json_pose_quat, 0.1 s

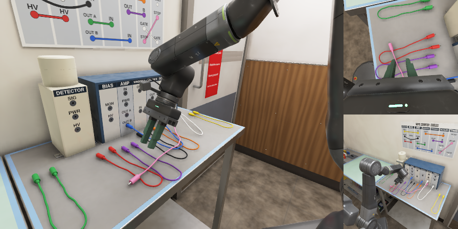R 428 -325 80, 43 26 -87, 52 -85 0, 28. Base. Camera 450 134 345, -18 -92 -36, -98 18 3
{"arm": {"position": [0.428, -0.325, 0.080], "rotation": [0.071, -0.930, -0.262, -0.249], "gripper": 0.028}, "base": [0.000, 0.000, 0.000]}

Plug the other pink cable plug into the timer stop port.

{"arm": {"position": [0.447, -0.287, 0.068], "rotation": [0.091, -0.906, -0.337, -0.242]}}
